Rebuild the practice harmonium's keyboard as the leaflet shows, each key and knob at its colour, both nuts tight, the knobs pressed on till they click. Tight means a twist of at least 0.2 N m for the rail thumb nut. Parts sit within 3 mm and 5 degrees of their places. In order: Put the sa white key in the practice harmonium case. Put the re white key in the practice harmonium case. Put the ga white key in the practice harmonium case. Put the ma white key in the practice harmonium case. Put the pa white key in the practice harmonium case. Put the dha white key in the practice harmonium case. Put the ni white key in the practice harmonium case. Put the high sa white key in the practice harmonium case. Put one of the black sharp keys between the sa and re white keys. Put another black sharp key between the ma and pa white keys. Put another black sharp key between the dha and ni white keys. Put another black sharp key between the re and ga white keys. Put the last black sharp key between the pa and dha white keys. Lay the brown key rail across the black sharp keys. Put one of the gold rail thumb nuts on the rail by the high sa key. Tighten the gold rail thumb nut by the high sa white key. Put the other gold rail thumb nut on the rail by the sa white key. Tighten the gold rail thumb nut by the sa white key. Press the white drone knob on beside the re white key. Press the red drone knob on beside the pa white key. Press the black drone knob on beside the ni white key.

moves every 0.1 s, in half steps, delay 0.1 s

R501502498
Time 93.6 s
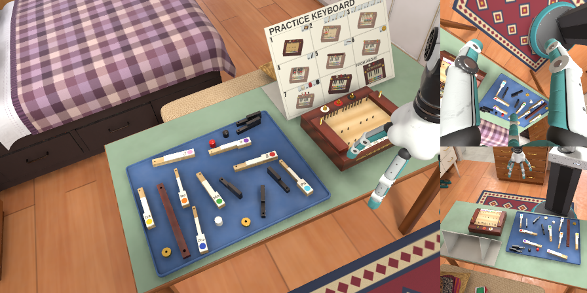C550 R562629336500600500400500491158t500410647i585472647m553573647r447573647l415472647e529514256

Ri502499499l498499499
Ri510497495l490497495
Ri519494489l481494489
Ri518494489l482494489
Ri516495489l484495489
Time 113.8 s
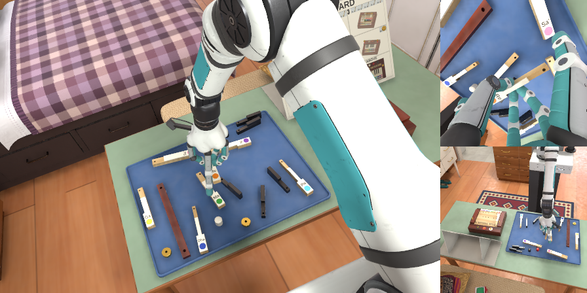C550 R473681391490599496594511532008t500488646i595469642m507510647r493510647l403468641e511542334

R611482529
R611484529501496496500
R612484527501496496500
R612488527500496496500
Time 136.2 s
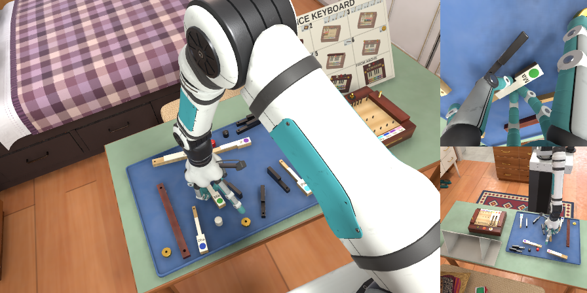C550 R464699377500600500413500450013t500484647i609465633m507512647r492512646l391465633e497551333

R512452503t500507497i494502505r501495499l506502505
R533440509i494502505r501495498l506502504
R559442519i494502504l506502504
R586454532499502502500m499494497l507502504
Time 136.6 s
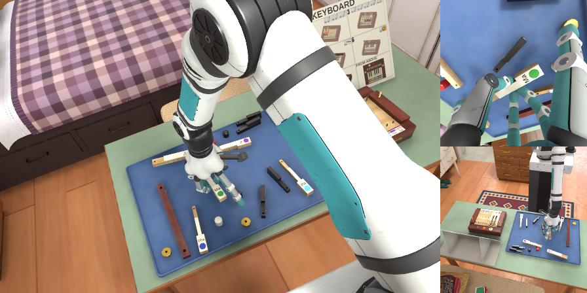C550 R469688379500600500413500450013t500485647i602467638m507512647r492512647l398467638e504542330

R606464537l506502504
R609470539500502500500i496501502l505501503
R609472539501504498500i495502503l504501503
R611476539
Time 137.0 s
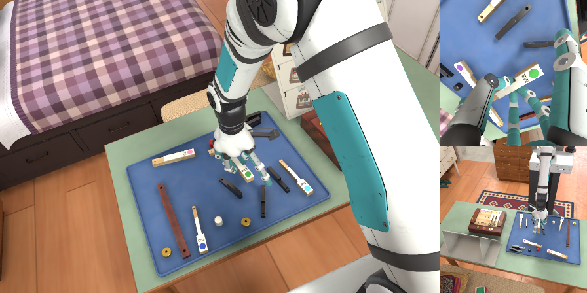C550 R491680387499600500413499452013t500484647i598468641m508511647r492512647l404469642e518536331

R611478539501502498500
R611482539501504498500i498501501m500494498r500494498l501500500
R613484540
R613486540500504500500
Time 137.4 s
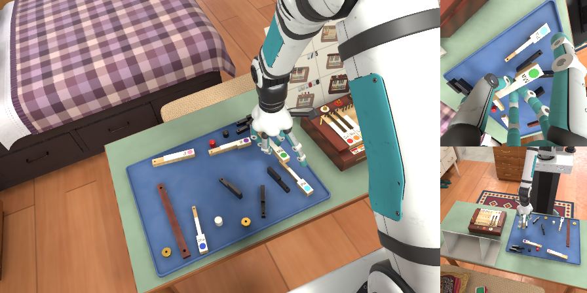C550 R516675397500600500411500454013t500484647i594470643m508511647r492511647l407470643e531535333

R613488540
R612492542501502498500
R611496539501504498500
R611500539
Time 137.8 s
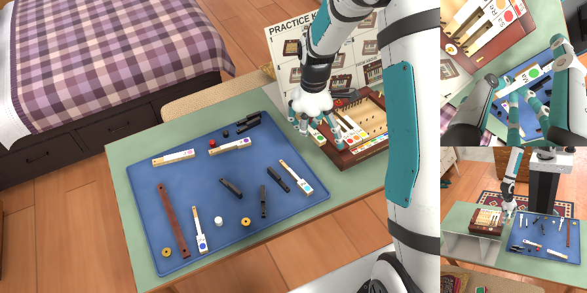C550 R541673406499600500410499456013t500484647i593470643m508511647r492511647l407469643e543537337

R611502539501502498500
R608506538501504498500
R593510532
R572514524
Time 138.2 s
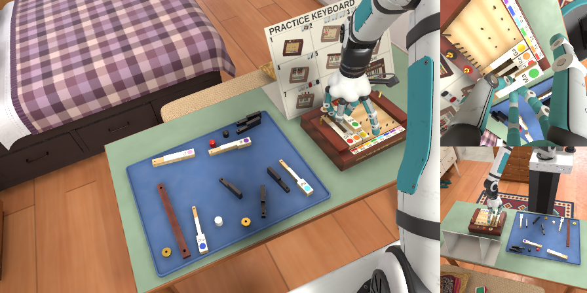C550 R565673415499600500409499458013t500484647i593470643m508511647r492511647l407469643e554544341

R545522516t500508496m501494498r499495498
R521530506
R506526500
hold
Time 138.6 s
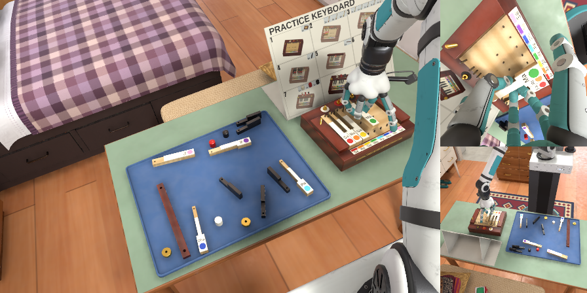C550 R573678418500600500409500458013t500484647i593470643m508511647r492511647l407469643e557548344

hold
hold
R501502498500502500500
R501502498501502498500
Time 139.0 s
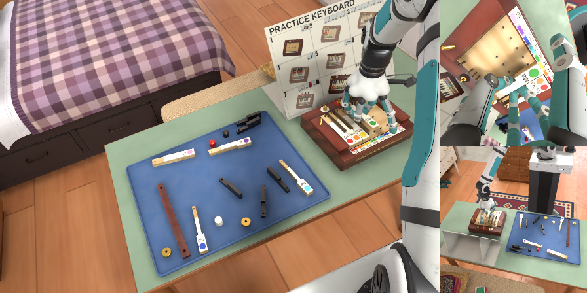C550 R574679418500600500409500458013t500484647i593470643m508511647r492511647l407469643e557549344

R499506497505500493500
R495510496506500490500
R498510495505500493500
R499506497
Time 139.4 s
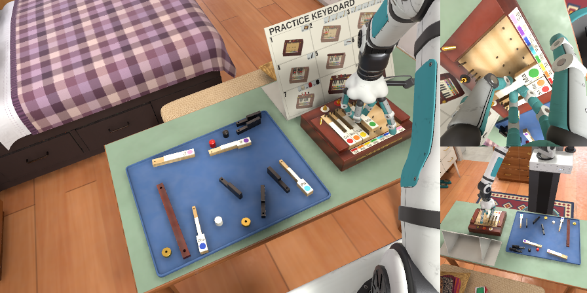C550 R573681418505600503409506459013t500484647i593470643m508511647r492511647l407469643e556548344

R501510498502500501500
R499516497504500501500
R501518496506502502500
R501514496507502503500
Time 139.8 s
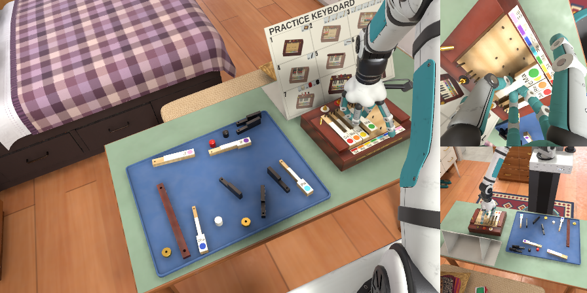C550 R573683418504600506409506459013t500484647i593470643m508511647r492511647l407469643e556549344

R501508496
hold
R501504498
hold
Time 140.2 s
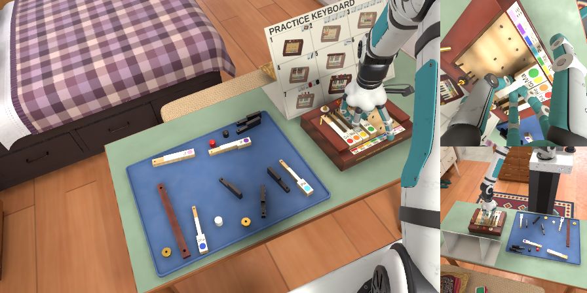C550 R573684418503600508409506460013t500484647i593470643m508511647r492511647l407469643e557548344

Rt500507497m501497499r499496499
Rt500502499m500499500r500499500
R500506500t500499500m500501500r500501500
Rm501501500
Rt500500499r499501500
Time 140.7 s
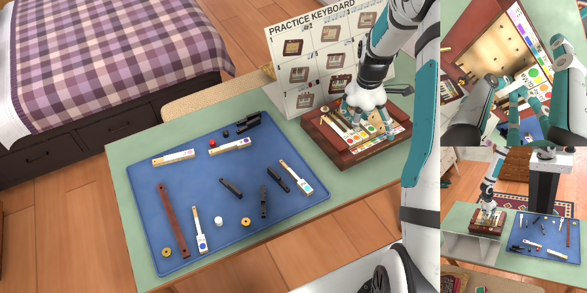C550 R573684418503600508409506460014t500482648i593470643m508511647r492512647l407469643e557549344

Rt500500499m501502500r498502500
Rt500498499m503504500r497503500
Rt500497500m503505501r496505501
Rt500497500m504505502r496505501
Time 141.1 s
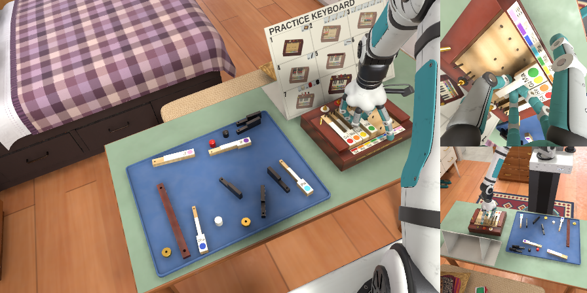C550 R573684418503600508409506460017t500481647i593470643m509512645r491513646l407469643e557549344

Rt500499500m504505502r496505501
Rr496504501
Rt500501500m504505503
Rm503505503r498502502
